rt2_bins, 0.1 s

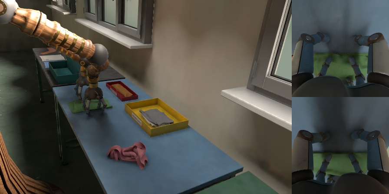R 557 171 19, 0 0 -100, -67 74 0, 100, tips 0 -60 179, 60 0 179, 0 60 178, -59 0 179. L 569 415 19, 0 -1 -100, 74 67 0, 99, tips 0 60 179, 59 0 179, 0 -59 179, -60 0 179. Base. Camera 104 -1315 808, 46 79 -40, 88 -48 6

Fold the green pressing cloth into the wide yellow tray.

0 128 128 128 128 128 128 126 128 129 128 127 128 128 128 127 128 129 128 128 128 128 128 128 128 128 126 128 127 128 127 128 128 128 129 128 129 128 128 128 128 128
